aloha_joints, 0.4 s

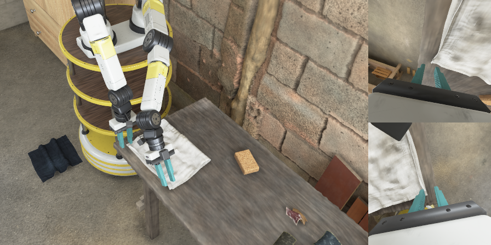R joints 16 45 2 109 -30 22 8, 576 -281 45, 7 -3 -100, 7 -100 3, 30. L joints -24 89 24 35 -70 42 -108, 846 -242 49, 58 -4 -81, -10 99 -12, 30. Camera 1624 -769 1379, -55 42 -73, 58 82 3
[-0.417, 1.545, 0.425, 0.606, -1.220, 0.730, -1.887, 0.27, 0.284, 0.783, 0.032, 1.906, -0.523, 0.380, 0.143, 0.27]

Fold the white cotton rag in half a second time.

[-0.361, 1.357, 0.409, 0.940, -1.271, 0.733, -1.572, 0.27, 0.320, 0.732, 0.087, 1.926, -0.570, 0.426, 0.007, 0.27]
